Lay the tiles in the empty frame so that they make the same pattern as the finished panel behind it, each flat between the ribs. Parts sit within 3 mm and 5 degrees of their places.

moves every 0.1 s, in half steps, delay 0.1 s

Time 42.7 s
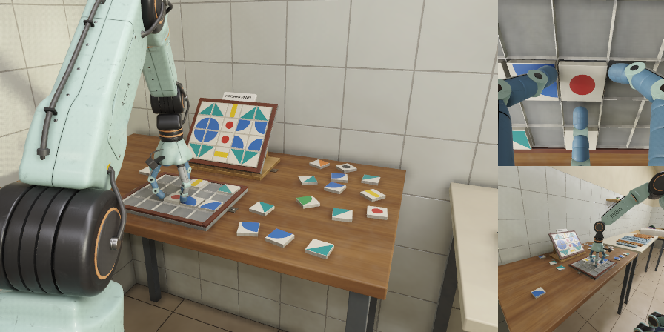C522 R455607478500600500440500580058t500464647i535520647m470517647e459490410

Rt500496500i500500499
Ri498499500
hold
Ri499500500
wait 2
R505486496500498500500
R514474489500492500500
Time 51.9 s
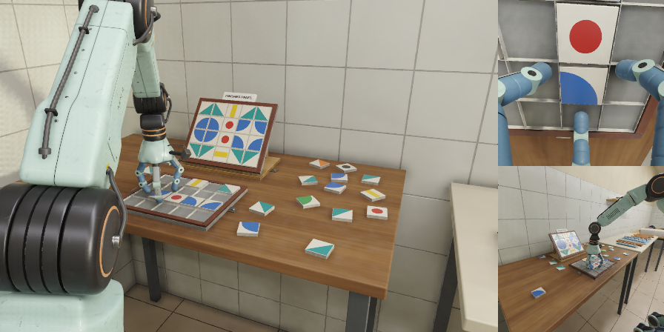C522 R443607484500600500422500438070t500459647i540523647m464521647e453493413

R602480479500534500500i496497500
R625490474500544500500
R631496472500546500500i497499500
R631498472500546500500
R631500472499546498500
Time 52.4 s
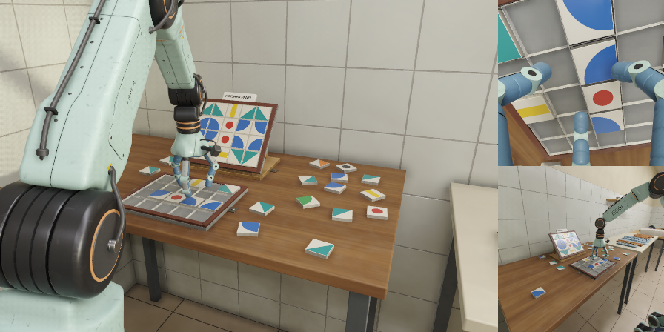C522 R469602478499600501406500466067t500459647i537521647m464521647e465488407

R630500473499546498500
R632500473499548498500
R631500472499546498500
R630500473500546500500
R630502473502546499500
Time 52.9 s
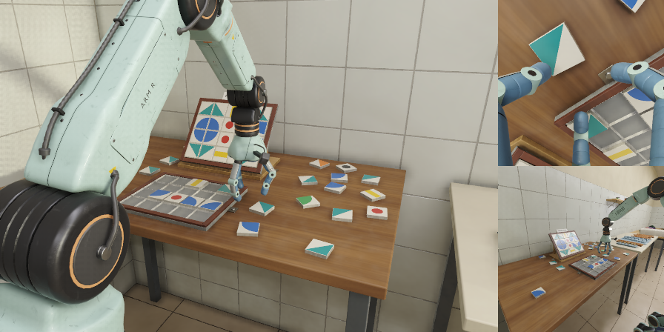C522 R506602470499600500400499510067t500459647i536521647m464521647e480489403

R632502473500546497500
R634500472499548498500
R631500472499548498500
R625506474499544498500
R614512475500540500500
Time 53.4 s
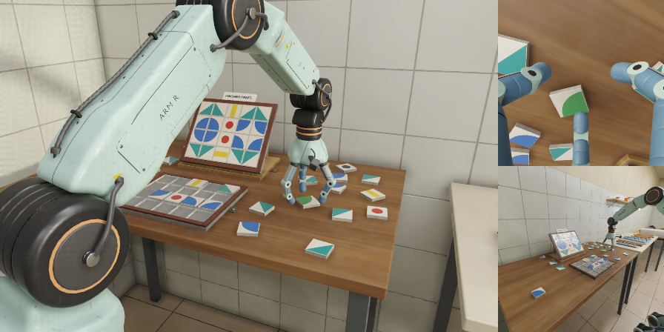C522 R542602463500600500415500552067t500459647i536521647m464521647e496497401

R580520483502528499500
R543522490500514497500
R516514498499506498500
R504504499
hold
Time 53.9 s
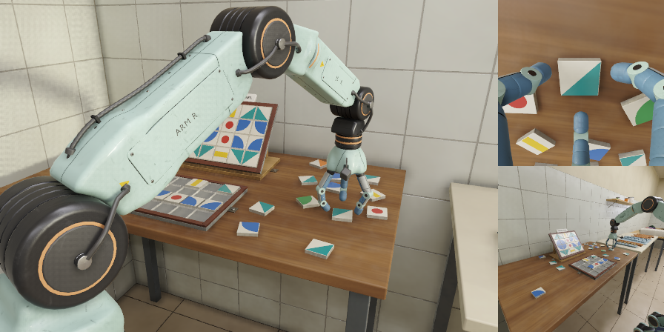C522 R560606459500600500429500570067t500459647i536521647m464521647e506507401

hold
R500518500503500500500
R501534502504500499500
R501534502
R500522500
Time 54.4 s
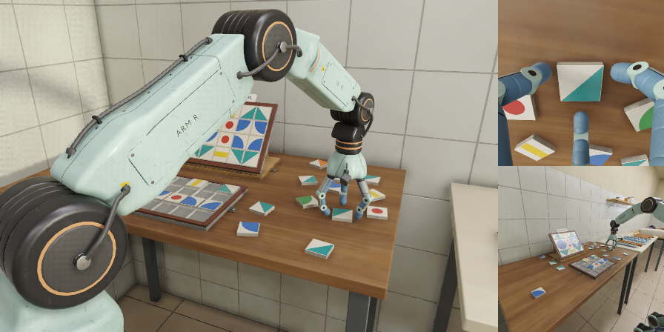C522 R561610459500600501429499570067t500459647i536521647m464521647e507508401

R500510500
hold
hold
Rt500512500i490494501m511494500
hold
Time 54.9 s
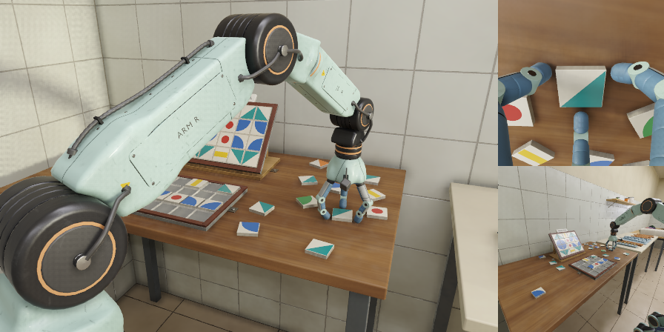C522 R561612459500600502429499570066t500459647i536521646m465521647e507509402

Rt500512500i490493500m511494500
Rt500501500i496497500m501499500
Rt500504498i495497498m505497498
Rt500505498i493495498m507495497
hold
Rm505496498
hold
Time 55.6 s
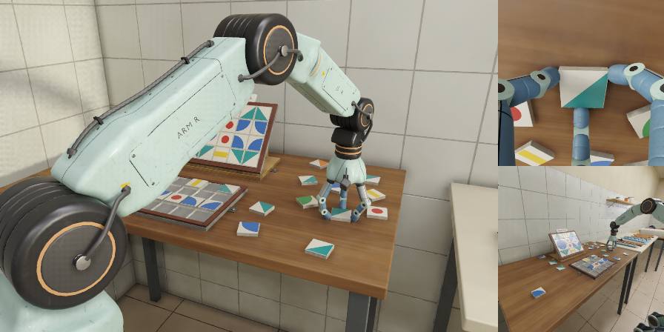C522 R561611459500600501429499570051t500468646i533519646m473516647e507509402

hold
R500490500
R493470500
R457452500502502499500
R415448496500504500500
R385466496500506500500
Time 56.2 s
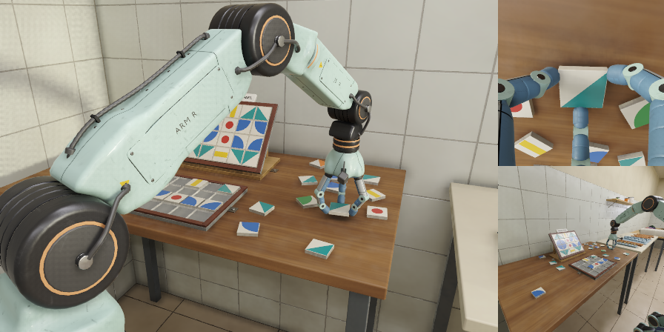C522 R557606459500600502429499571051t500468647i532519647m473515647e504504400

R372488496500508500500
R369498496498508501500
R369500496498506501500
R366500495498506501500
R369500496498508501500
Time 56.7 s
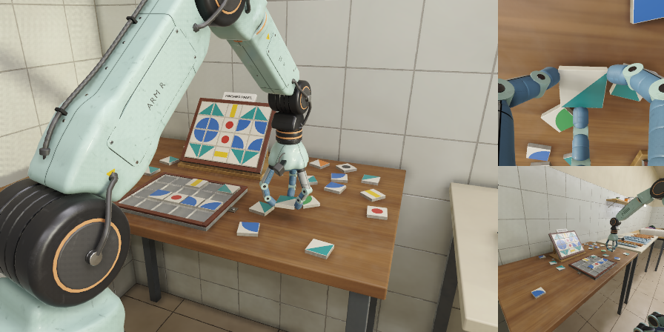C522 R523602457501600502434499575051t500468647i532519647m473515647e486487396

R366500495497508502500i494495498m506498498
R369500496498506504500
R376502495500506503500
R385502496498506501500
R413500498498504501500
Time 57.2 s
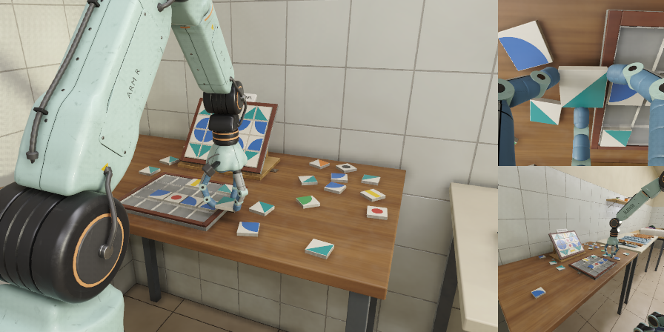C522 R487602456501600501439500579051t500468647i532518647m474516646e472479394

R447500500
R477500500501502502500
R492500499
hold
hold
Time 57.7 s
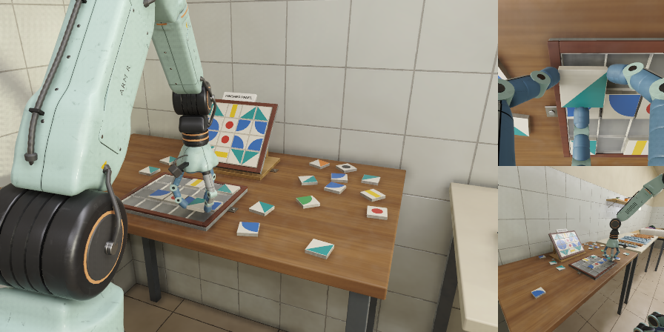C522 R474602456501600501441500581051t500468647i533518647m474516646e467478393

Ri493495498m504497498
hold
R500502500
R498514501498498501500
R498524501498496501500
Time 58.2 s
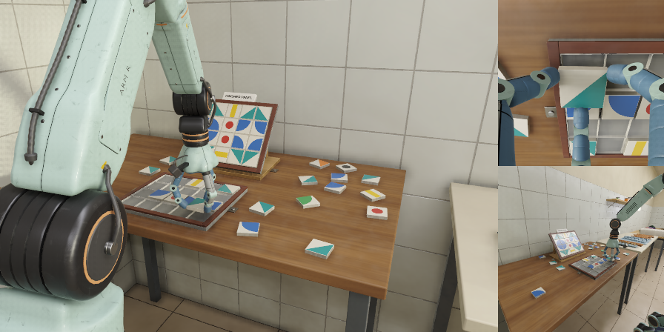C522 R474602456500600500441500581051t500468647i532518647m473516646e467478394

R500522503
R500514500
R499506498
hold
hold
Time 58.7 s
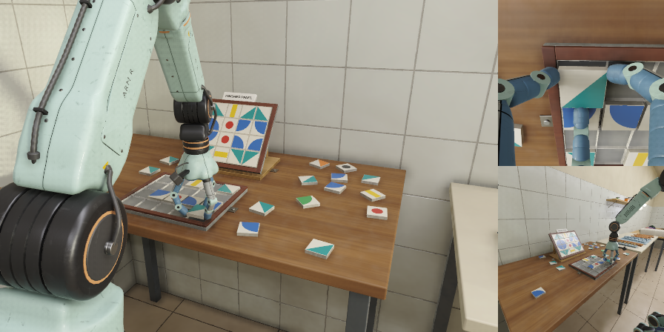C522 R473607456500600500440500580051t500468647i532518647m473516646e467480397

hold
Rt500503499i496498499m502499500
Rt500500499i499500500m501500500
Rt500498500i502501500m498501500
Rt500496500i504502500m496502500
Rt500492500i506503500m492504500
Ri504502500
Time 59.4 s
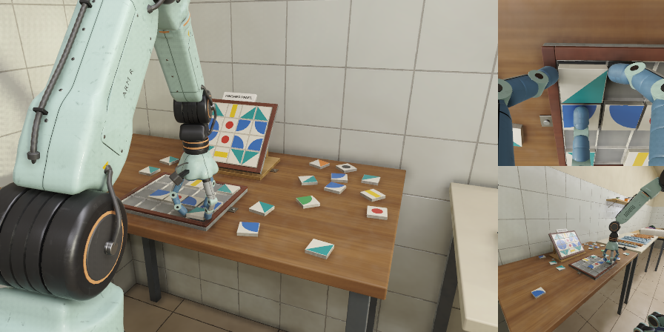C522 R473607456500600500440500580056t500465646i534520647m471517646e467480397

Ri500499500
Ri498499500
hold
hold
R504486502
R516474505500502500500
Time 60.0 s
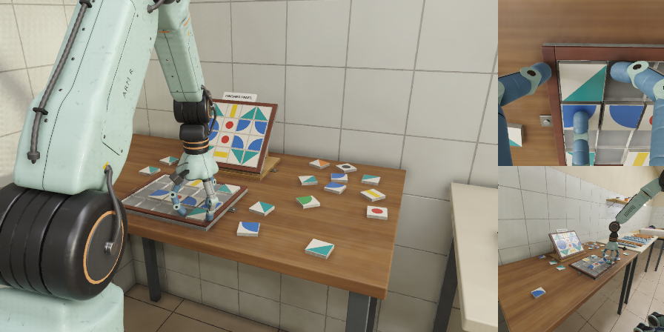C522 R473607456500600500440500580067t500459646i536521647m465520646e467480397

R549476516500508500500
R583486528500514500500
R602494533500516500500
R606500535500516500500
R601506532500516500500
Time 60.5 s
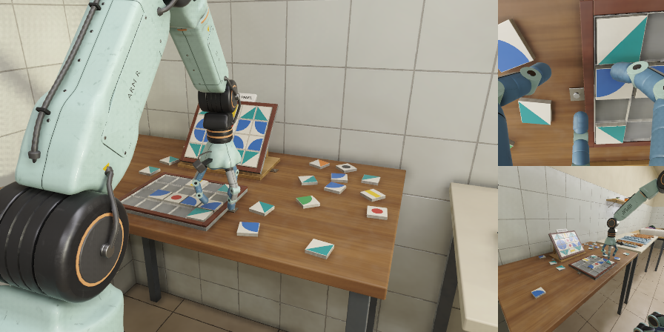C522 R490602461500600500447500585067t500459646i536521647m465520646e473482397

R592512529500514497500
R567518522500510497500
R537522512502506499500
R514514505
hold
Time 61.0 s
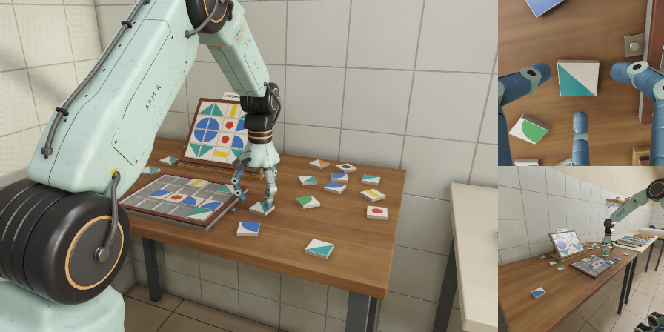C522 R510605468500600500456500590066t500458646i536521647m465520646e483491403

hold
R500518500502500499500
R501536502503500498500
R501534502
R500520500
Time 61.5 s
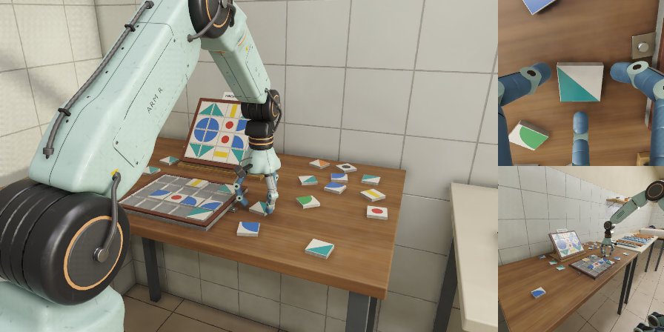C522 R511610468501600501457499590066t500458646i536521647m465520646e483493405

R500510500
hold
hold
Rt500511500i490495500m510494500
hold
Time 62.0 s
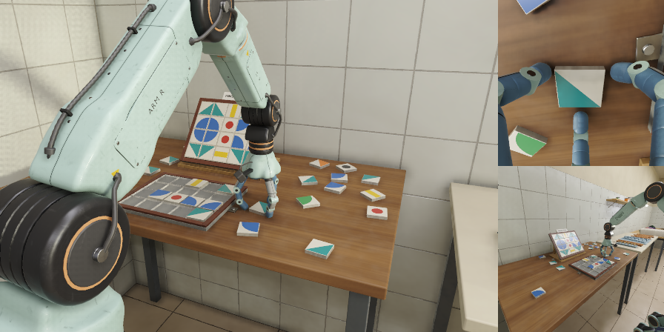C522 R511611468500600502457499590066t500459646i536520646m465520646e484494405

Rt500512500i490494500m510494500
Rt500501500i497498500m504498500
Rt500503499i497498499m503499499
Rt500505498i494496498m506497497
Rm505497498
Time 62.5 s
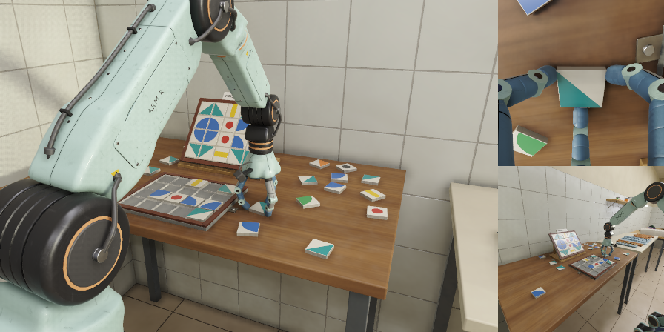C522 R511611468501600501457499590052t500465647i531518646m473515647e484494405

hold
hold
R500488500
R493468500500494500500
R455452504500470500500
R411452504500442500500i495496499
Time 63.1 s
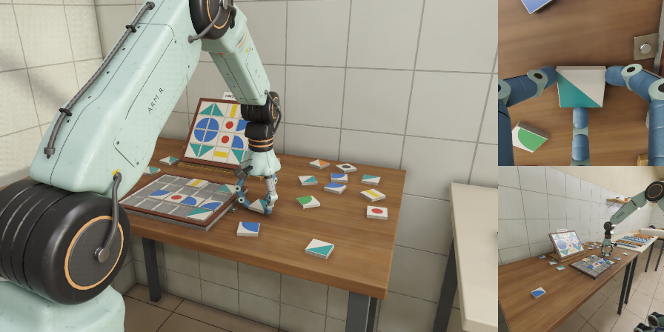C522 R510608468501600501455499589051t500466646i530518646m474515646e483492404

R382470506499422498500
R369488506499410498500
R365498506498408501500
R362500506498408501500
R362500506498408501500
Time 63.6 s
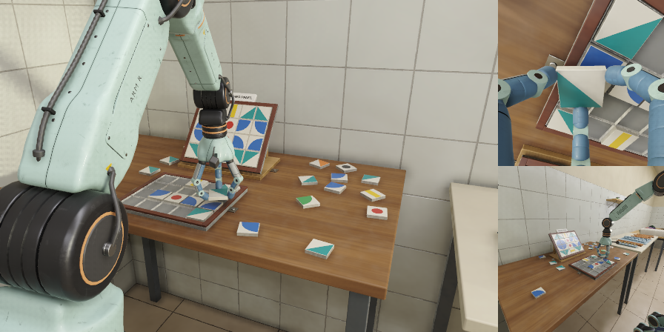C522 R480602470501600501407500538051t500466646i530518646m474515646e469484402

R368500507498410501500
R370500507498412501500
R382502506498420501500
R412502503500440500500
R450502503501464502500
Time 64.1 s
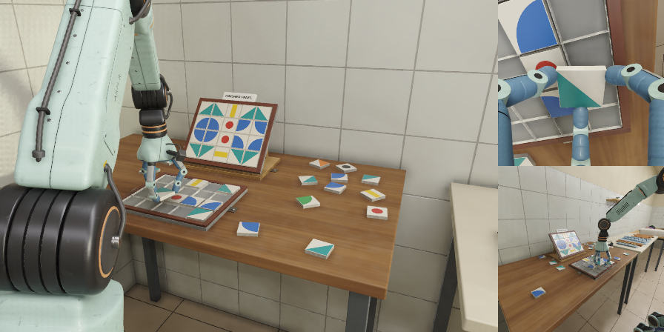C522 R444602471501600500410501456051t500466646i530518646m474515646e454484404

R476502501500482503500
R490502500
hold
hold
R500498500500500500500
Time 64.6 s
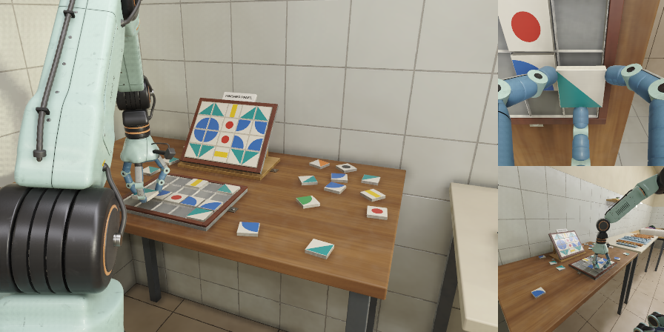C522 R436602472500600500419500441051t500466646i530518646m474515646e451485405

hold
R501502502
R503514500
R504522499
R504520499
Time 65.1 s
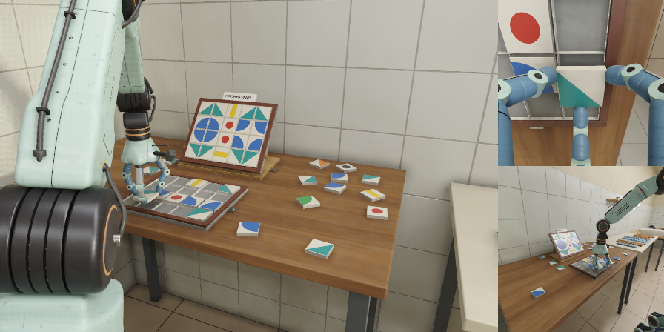C522 R436604472500600500419500441051t500466646i530518646m474515646e451485406

R503514500
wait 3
Rt500503500i498497500m502499500
Rt500499500i499500500m501500500
Rt500498500i502501500m498501500
Rt500496500i503502500m496502500
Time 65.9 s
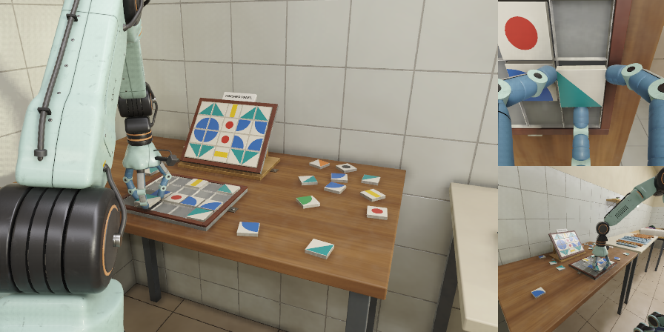C522 R437607472500600500419500441053t500464646i531518646m473515646e451487407

Rt500494500i505503500m492505500
Rt500496500i503502500
Ri502501500m495503500
hold
hold
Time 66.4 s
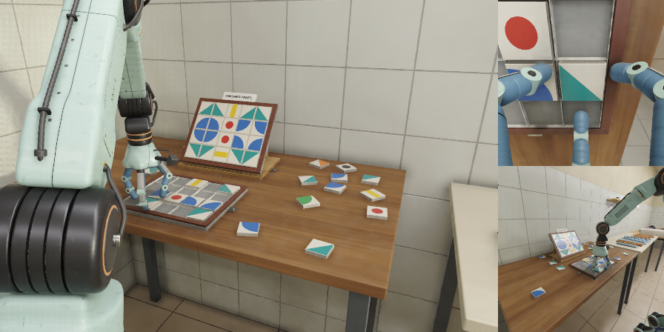C522 R437607472500600500419500441066t500459646i535520646m465520647e451487407

hold
R506486495500502500500
R520472490500508500500
R554474475500526500500
R589486458500542500500
R610494447500550500500
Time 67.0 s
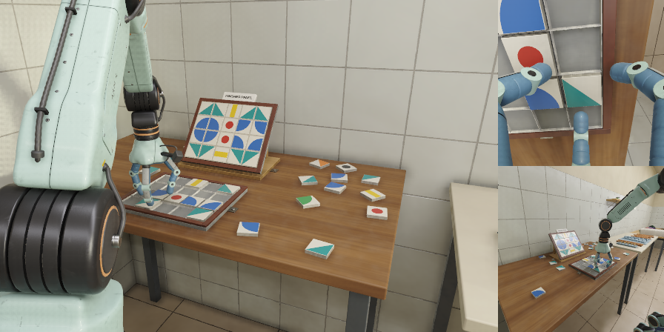C522 R445602468500600500412500453066t500459646i535520646m465520647e454483403

R614498445500552500500
R616500445500554500500
R616500445499554498500
R615500446499554498500
R615500446499554498500
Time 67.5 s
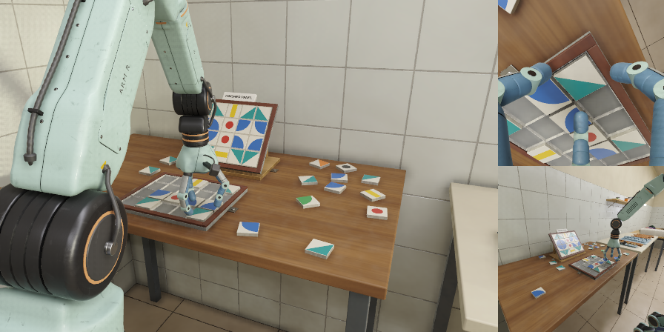C522 R476602453500600500400500501066t500459646i535520646m465520647e467477393

R616500445499554498500
R612500446499552498500
R614500445499552498500
R615500446499554498500
R615500446499554498500
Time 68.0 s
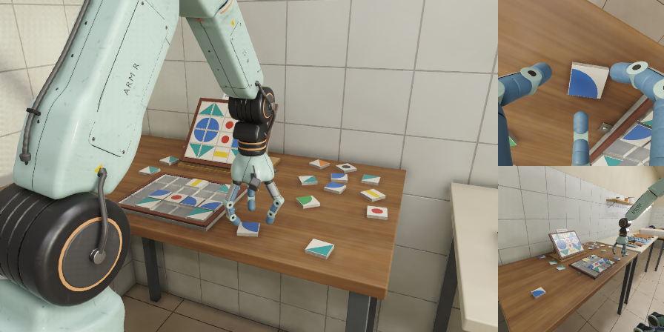C522 R508602437500600500414499550066t500459646i535520646m465520647e478476385

R613502448500552500500
R610506447499552498500
R601512452499548498500
R570518467499532498500
R540522483499518498500
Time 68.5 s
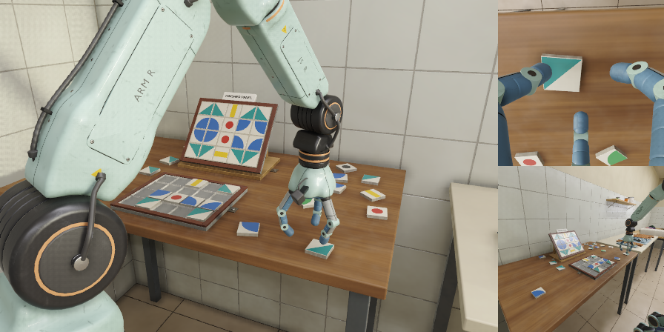C522 R537604424499600500446499584066t500459646i535520646m465520647e490479382

R515514494
hold
hold
hold
R501518502502500499500
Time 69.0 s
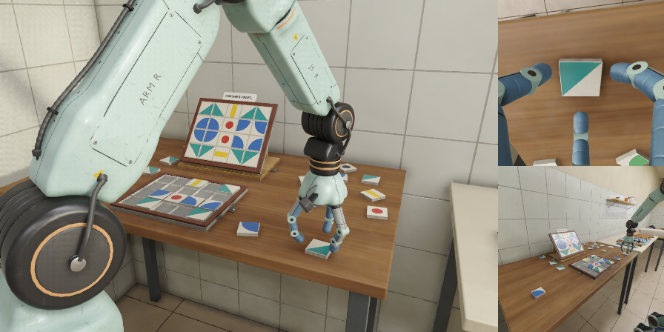C522 R540606422500600500450500587066t500459646i535520646m465520647e493481382

R501534502504502499500
R501534502
R501520502
R498510501
hold
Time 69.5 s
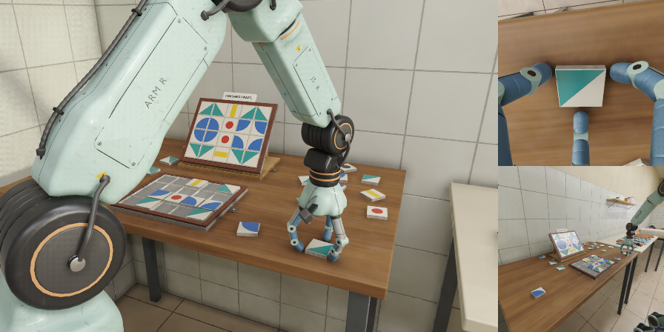C522 R541611423500600502451499587066t500459646i536520646m465520647e496484384

R500508500
Rt500500501
Rt500505501i496498501m505497500
Rt500511501i490495501m510494500
Rt500512500m510494500
Rt500513499i490494500m504498500
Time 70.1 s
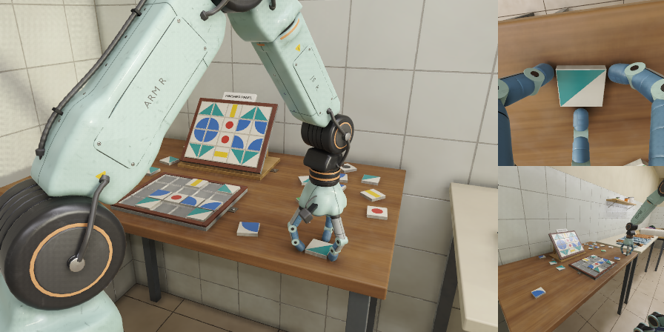C522 R541611422500600501451499587056t500463647i532519647m471517647e496484384

Rt500501499i499499500m501499500
Rt500505498i495497498m504497498
Rt500506498i492496498m507495498
Rm506496498
Rt500507499
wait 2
R498490501
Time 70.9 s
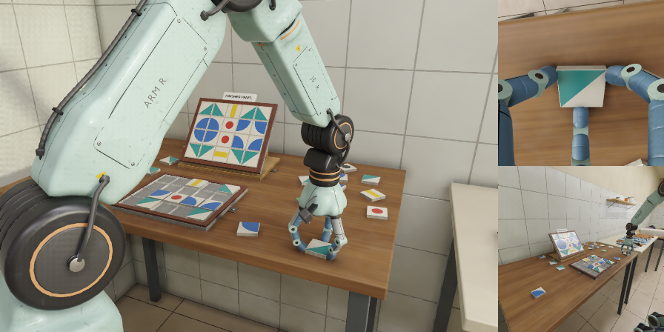C522 R541611422500600501451499587050t500466647i530518646m474515646e496484384

R492470506502494499500
R460454520502474499500i493494498
R422450536500454500500m506497498
R396468551499438498500
R383488558499430498500
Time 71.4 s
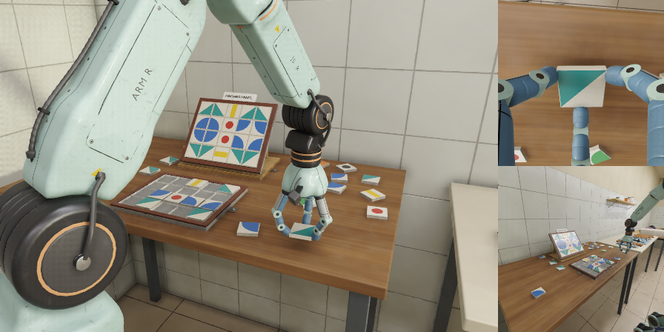C522 R529602428501600502431499572050t500466647i530518647m474515646e488478382

R382498559498428501500
R380500557498426501500
R379500558500426500500
R377500560500426500500
R377500560500426503500
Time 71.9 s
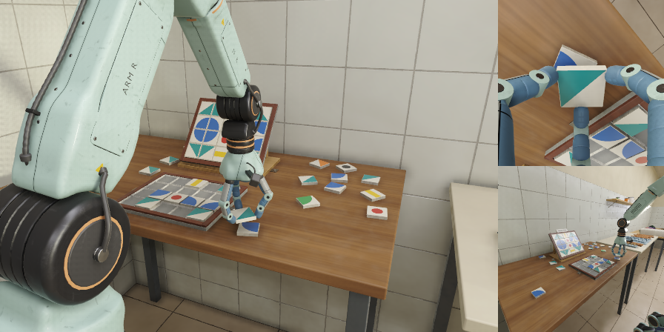C522 R496601444501600501401501512050t500466647i530518647m474515646e475476386

R380500560500426503500
R386500555498430501500
R394502552498436501500
R422502539501452502500
R452502523501472502500
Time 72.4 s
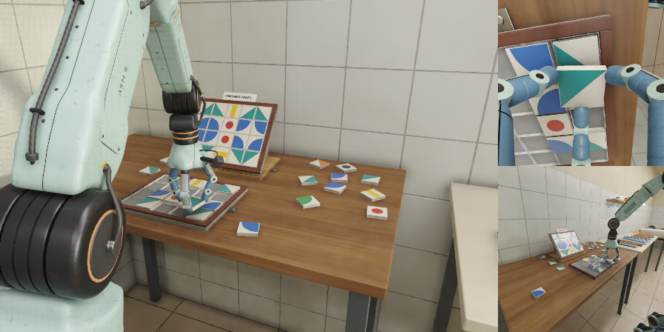C522 R466602459501600500414501449050t500466647i530518647m474515646e464478395

R478500511501486502500
R492500506501494502500
R498500501
hold
hold
R500512500
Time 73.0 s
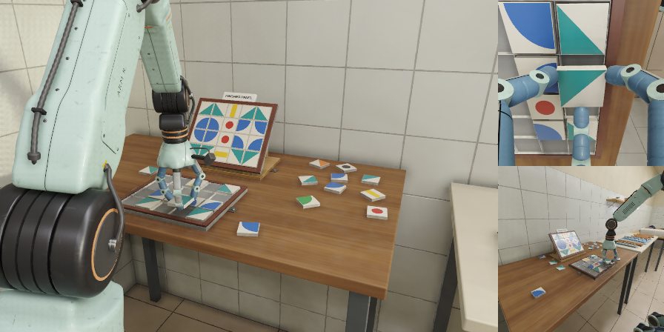C522 R461602461500600500419500441050t500466647i530518647m474515646e462479397

R500524500
R500524500
R500514500
R500506500
hold
